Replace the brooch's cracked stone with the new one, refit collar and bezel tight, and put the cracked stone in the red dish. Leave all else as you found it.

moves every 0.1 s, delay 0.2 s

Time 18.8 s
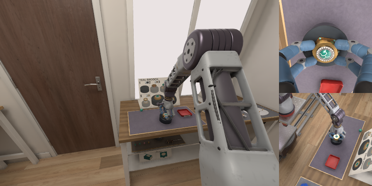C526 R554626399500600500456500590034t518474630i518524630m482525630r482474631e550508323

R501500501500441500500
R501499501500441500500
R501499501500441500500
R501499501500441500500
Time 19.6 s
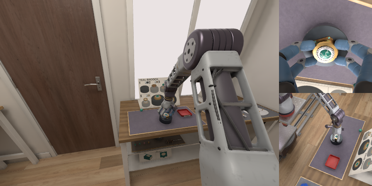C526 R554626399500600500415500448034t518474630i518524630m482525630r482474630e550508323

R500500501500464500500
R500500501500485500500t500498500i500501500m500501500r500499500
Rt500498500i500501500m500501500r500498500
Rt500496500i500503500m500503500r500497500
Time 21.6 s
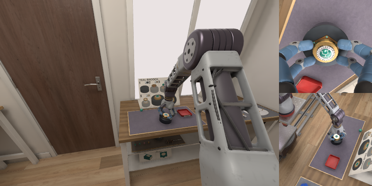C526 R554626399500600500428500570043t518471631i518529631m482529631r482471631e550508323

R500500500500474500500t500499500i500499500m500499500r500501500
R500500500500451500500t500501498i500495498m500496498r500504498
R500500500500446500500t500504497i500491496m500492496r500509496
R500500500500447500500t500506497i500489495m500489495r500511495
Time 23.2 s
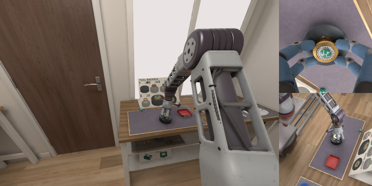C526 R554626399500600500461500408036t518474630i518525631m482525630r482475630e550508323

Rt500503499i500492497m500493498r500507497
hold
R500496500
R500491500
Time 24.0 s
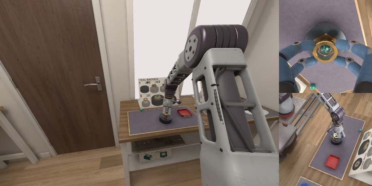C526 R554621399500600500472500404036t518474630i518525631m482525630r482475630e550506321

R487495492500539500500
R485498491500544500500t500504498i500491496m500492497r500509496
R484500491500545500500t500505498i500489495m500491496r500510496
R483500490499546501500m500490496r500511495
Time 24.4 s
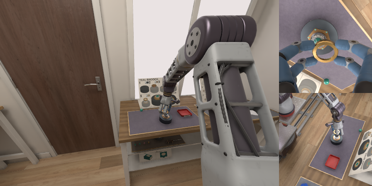C526 R549616396500600500435501424036t518474630i518525631m482525630r482475630e548503317

R483500490500546501500
R483500490500546500500
R484500490500545500500
R484501491499545500500
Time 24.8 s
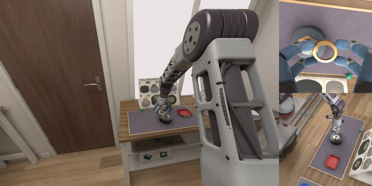C526 R542616392500600500402500478036t518474630i518525630m482525630r482475630e545501314

R485502491499546500500
R487503493500546500500
R489504493500546500500
R490508494500543500500
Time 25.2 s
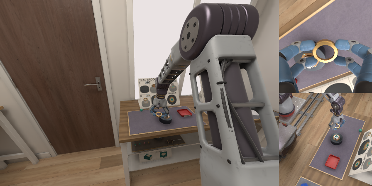C526 R536617388500600500409500541036t518474630i518525630m482525630r482475630e542499312

R489522493500528500500
R487536493500512500500
R491540495
R497534498i500490496m500492497r500510496
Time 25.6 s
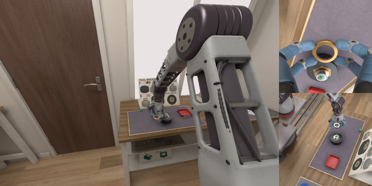C526 R532623386500600500439500579036t518474630i518525630m482525630r482475630e540500312

R500524499i500489495m500491496r500511495
R500515500t500503499i500493497m500494498r500507497
R500506500t500501499i500497499m500498499r500503499
R500502500t500499500i500501500m500501500r500499500
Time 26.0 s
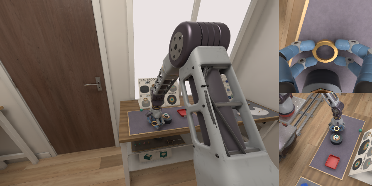C526 R530636385500600500440500580036t518474630i518525630m482525630r482475630e538505319

hold
Rt500499500i500501500m500501500r500499500
Rt500499500i500501500m500501500r500499500
Rt500496500i500504500m500503500r500497500
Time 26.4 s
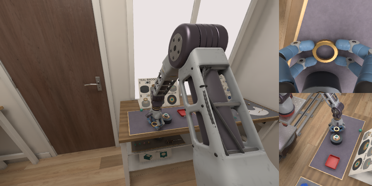C526 R530637385500600500440500580038t518473630i518526631m482526630r482474630e538506320

Rt500495501i500506500m500506500r500494500
Rt500496500
Rt500499500
Ri500501500r500499500
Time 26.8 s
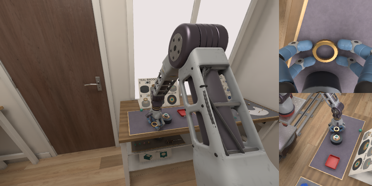C526 R530637385500600500440500580045t518469631i518529631m482528630r482471631e538506320

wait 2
R500496500
R500491500
R500483500
R500475501
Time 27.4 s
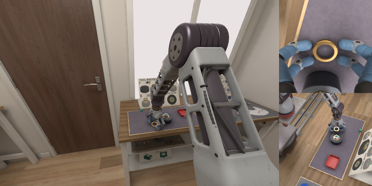C526 R530636385500600500440500580048t518468631i518532631m482532630r482468631e538505320

R502464502
R505457504501503500500
R509463507503515501500
R512476509504527501500
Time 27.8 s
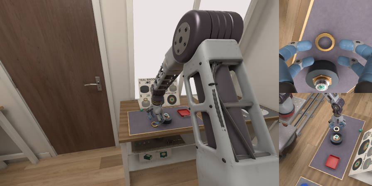C526 R530626385500600500440500580048t518468631i518532631m482532630r482468631e539501314

R513487510506537502500
R512492509507542503500
R513496509508544504500
R514499511508544505500
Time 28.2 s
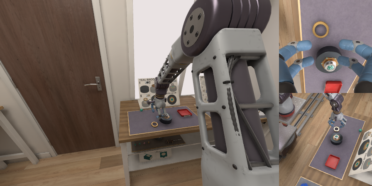C526 R535615389499600507476493597048t518468631i518532631m482532630r482468631e541497308

R516500511508544507500
R517500512508544508500
R517500512508544509500
R516500512508544509500
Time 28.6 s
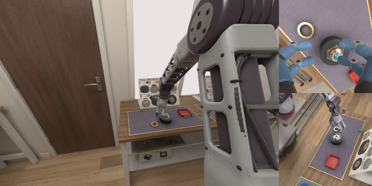C526 R541614394499598519538483591048t518468631i518532631m482532630r482468631e544496306

R516500512508543510500
R516500512508543512500
R516500512508542513500
R516501512508540513500
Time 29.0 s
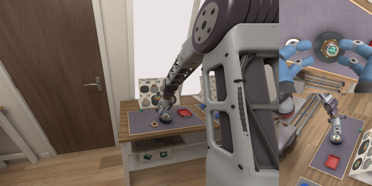C526 R548614399500595530585484550048t518468631i518532631m482532630r482468631e546496306

R512505509507532511500
R509509506505522507500
R504507503502510503500
R501503502501503501500
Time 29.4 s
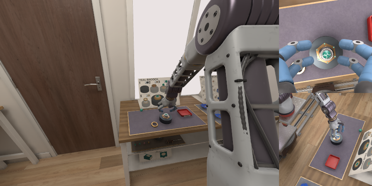C526 R553615404501592539600498500048t518468631i518532631m482532630r482468631e549496307

hold
hold
R501510500
R501520500
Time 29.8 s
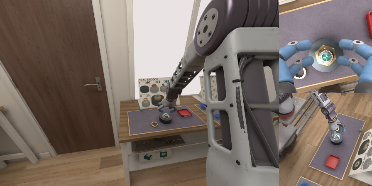C526 R554616404502592540600500495048t518468631i518532631m482532630r482468631e549497308

R501521500
R500512500t500501500i500498500m500498500r500502500
R500506500t500505500i500495500m500495500r500505500
R500503500t500508500i500491500m500492500r500508500
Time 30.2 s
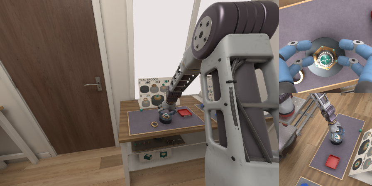C526 R554622404502592540600500495048t518468631i518532631m482532630r482468631e549499311

R500502500i500495500r500505500
R500501500t500504500i500495500m500495500r500505500
Rt500502500i500495500m500495500r500505500
Rm500499500r500501500
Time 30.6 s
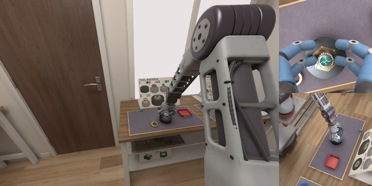C526 R555624404502592540600500495034t518476631i518525631m482525630r482475631e550500313

Rt500502500m500501500
Rt500499499i500499499m500498499r500503499
R500500500t500500499i500496498m500494498r500506498
R500496500t500502498i500493497m500491497r500509497
R500492500
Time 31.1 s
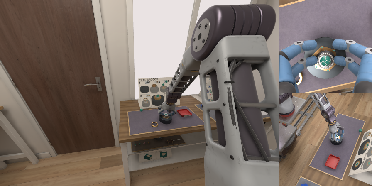C526 R555624404502592540600500495027t518478631i518521630m482524631r482476631e550500313

R500483501r500509496
R501477505i500499500
R504478520500501500500
R508486539
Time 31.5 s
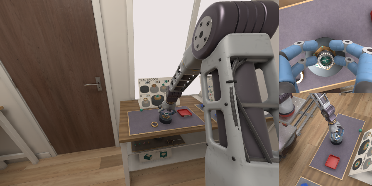C526 R555621404502592540600500495019t518479629i518514628m482524631r482476631e549498311

R510495551500501500500
R510503553500501500500
R509519544
R507533531500501500500
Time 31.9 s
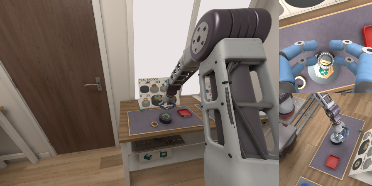C526 R557614418502592540600500494019t518480629i518514628m482524631r482476631e550502316

R504536516501501500500
R501531506
R500518500
R500508500
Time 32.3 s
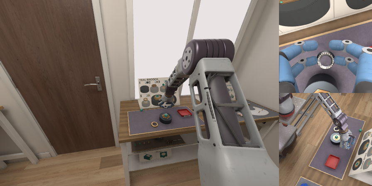C526 R560625431503592539600500493019t518480629i518514628m482524631r482476631e552514329

hold
hold
R500506499
R500513499
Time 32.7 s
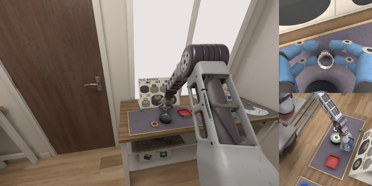C526 R560630432503592540600500493019t518480629i518514628m482524631r482476631e552516331

R500514500
R500509500
Rt500497501i500504501m500495498r500505498
R500502500t500492502i500512502m500502499r500498499
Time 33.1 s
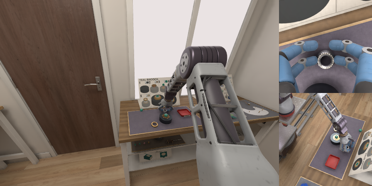C526 R560633431503592540600500493019t518480629i518514628m482524631r482476631e552518332

Rt500489502i500517503m500507500r500493500
Ri500514502m500508500r500492500
hold
hold
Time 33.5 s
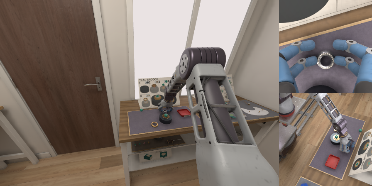C526 R560635432503592540600500493031t518474630i518521629m482525630r482475630e552518333

Rm500501500
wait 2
R500496500
R500491500
R500483500
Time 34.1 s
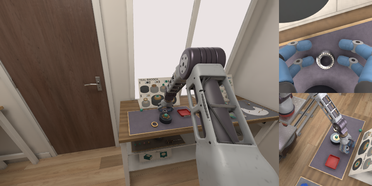C526 R560635432503592540600500493048t518468631i518532631m482532631r482468631e552518333

R499475499
R499463495
R497458488t500501500i500498500m500498500r500502500
R494465472500499500500t500504500i500495500m500495500r500505500
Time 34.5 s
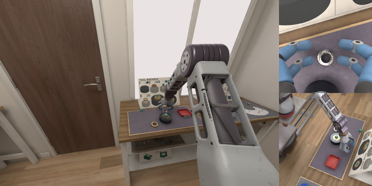C526 R560628431503592540600500493048t518468631i518532631m482532631r482468631e552515330

R491479458t500504500m500495500r500505500
R490491450499499500500t500503500i500495500m500495500r500505500
R490498451499499500500t500505500i500496500m500496500r500504500
R492505462t500502499i500497499m500497499r500503499
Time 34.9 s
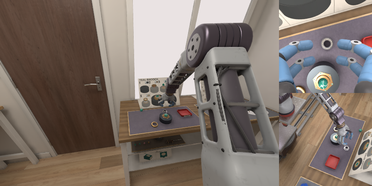C526 R558615421503591540600500493041t518471631i518528631m482528631r482472631e551504318

R494509475500499500500t500499500i500499500m500499500r500501500
R497508488t500499500
Rt500501500i500496499m500496499r500504499
Ri500499500m500499500r500501500
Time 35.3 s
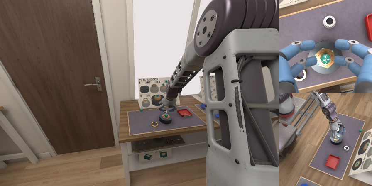C526 R554616405502592540600500495035t518474630i518525630m482525630r482475630e549497308

Rt500502500i500498500m500498500r500502500
R500502500i500501501m500501501r500499501
R500511500
R500519501i500501500
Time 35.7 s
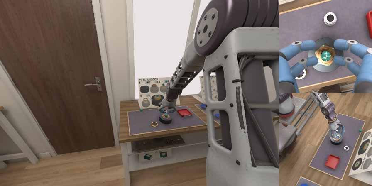C526 R554617404502592540600500495032t518475630i518523630m482523630r482477630e549497308

R500519501m500501500
R500513500t500502500i500498500m500498500r500502500
R500507499t500506500i500495500m500495500r500505500
R500503500t500505500i500495500r500505500
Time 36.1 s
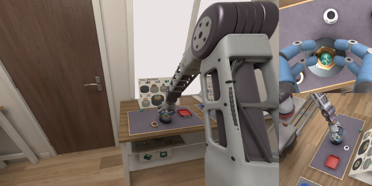C526 R554623405502592540600500495032t518476630i518524631m482524631r482476631e549499311

R500501500t500504500i500495500m500495500r500505500
Rt500502500i500496500m500496500r500504500
Rt500502500m500499500r500500499
Rt500498500i500499499m500498499r500502499
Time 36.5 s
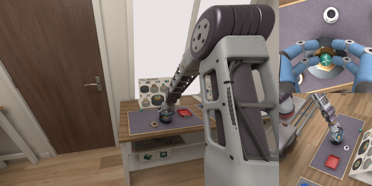C526 R554624404502592540600500495021t518481631i518518631m482519631r482481631e549500313

Rt500500499i500496498m500495498r500506498
Rt500502498i500494497m500492497r500509497
R500500500m500492496r500508496
R500497500
R500492500r500507497
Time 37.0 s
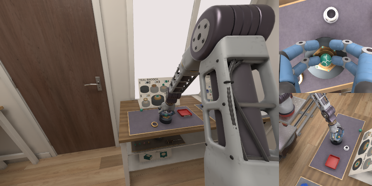C526 R554624404502592540600500495016t518482630i518514629m482519631r482482631e549500313

R501484500r500507497
R504478502500501500500
R516478507500503500500
R531484514499505500500t500500502i500506503m500498500r500502500
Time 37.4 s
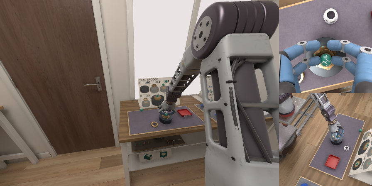C526 R554621404502592540600500495011t518484629i518511628m482518630r482482630e549498311

R543491518499507500500m500497501
R547497521500508500500r500503500
R549500521500509500500
R550500522500508500500m500495498r500504499
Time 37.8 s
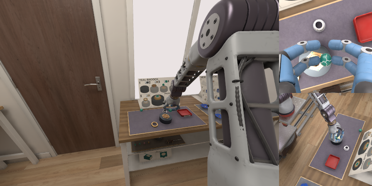C526 R565614409505592539599500489015t518484630i518514630m482519631r482482631e553498310

R550500521500508500500
R549501521501507499500m500494497r500505498
R546507519501507499500
R540513517500506500500m500494497r500506498
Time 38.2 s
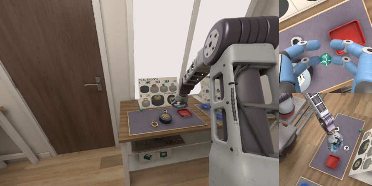C526 R585614418508592538597501477017t518484631i518516631m482519632r482481632e562504317

R526520511500504500500m500494497
R512521506m500493497
R503514502r500507497
R501506500
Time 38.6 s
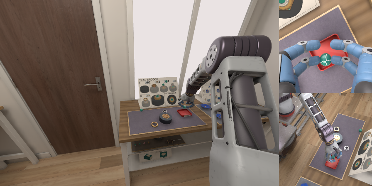C526 R601619425511592537595501469017t518484631i518516631m482518632r482482632e569512324

Rm500493496
Rr500508496
R499500500m500492496
R500507499r500509496
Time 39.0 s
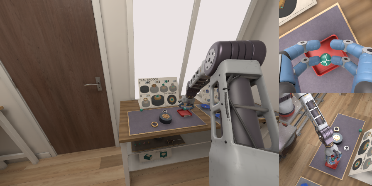C526 R602623425512592538595500469017t518484631i518516631m482518631r482482632e570514326

R502516498r500509496
R502521497m500492496
R501519498
R500515499m500491496r500510495
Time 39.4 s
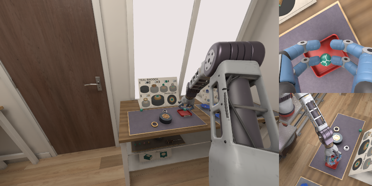C526 R603626425512592538595500469017t518484631i518516631m482518631r482482631e571515326

R500510500t500498500i500502500m500493496r500508495
R500504500t500494500i500505500m500497496r500504495
Rt500493500i500507500m500500496r500501496
Rm500500497r500500497
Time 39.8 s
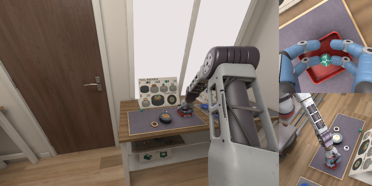C526 R603632424512592538595500469017t518484631i518517631m482518631r482482631e571518329

Rm500501498r500499498
Rm500501500r500499500
Rm500501500r500498500
Rm500502501r500498501
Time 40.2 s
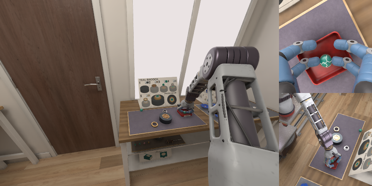C526 R603632424512592538595500469031t518477631i518523631m482520628r482481628e571518329

Rm500503502r500497502
hold
Rm500502502r500498502
hold
hold
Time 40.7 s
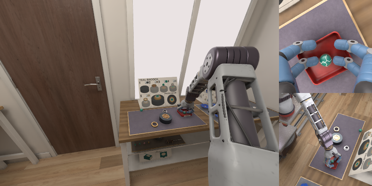C526 R603632424512592538595500469031t518476631i518524631m482523631r482477630e571518329

R500496500
R500491500
R500481500
R498472501t500499500r500499500
R489463502500498500500
R476462503500496500500
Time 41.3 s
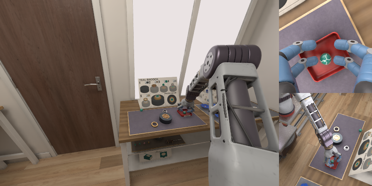C526 R603629424512592538595500469031t518476631i518524631m482524631r482477631e571516327

R460472504500494500500
R449487505500492500500
R443498506500491500500
R442499506501490500500
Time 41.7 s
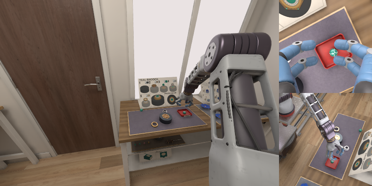C526 R594615425510592539597500474032t518476631i518524631m482524631r482476631e565510322

R442501507501490500500
R442500507501491500500
R442500507500491500500
R442499506500490501500
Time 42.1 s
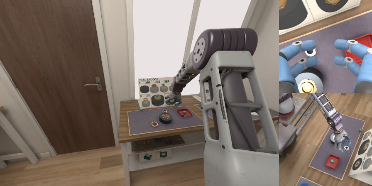C526 R570614428506591541599500487032t518476631i518524631m482524631r482476631e556508322

R443500506500490501500
R443500506501491500500
R442501506501491500500
R442501506501491501500
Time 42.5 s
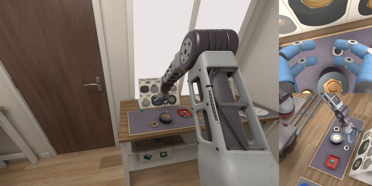C526 R546614430500591541600500500032t518476631i518524631m482524631r482476631e546508323

R442501507500491501500
R443501507501491500500
R449511506501492500500
R458522504500493501500
